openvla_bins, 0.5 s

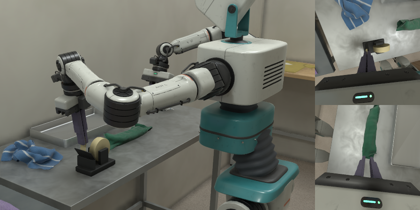R -33 21 1854, -24 97 -4, -83 -18 53, 18. L -236 110 1404, 8 90 44, 55 -40 73, 2. Base. Camera 1446, 3 -96 -28

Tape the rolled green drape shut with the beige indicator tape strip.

128 128 128 128 128 128 35 135 123 136 102 122 144 1 128 128 128
